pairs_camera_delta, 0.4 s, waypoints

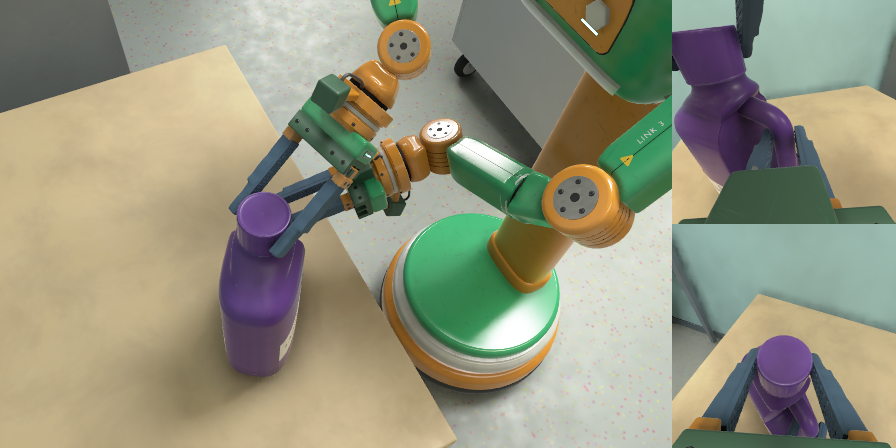R -78 1 654, -64 75 17, -68 -65 33, 56. L -79 -9 768, -93 38 0, -34 -82 47, 24. Camera 834, 6 -52 -85

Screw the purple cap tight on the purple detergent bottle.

R: position x=+1 y=+1 z=+0 rotation rx=+0.0 ry=-0.2 rz=-0.5 grip=+24 | L: position x=+0 y=+0 z=+0 rotation rx=+0.0 ry=+0.4 rz=+0.4 grip=+18
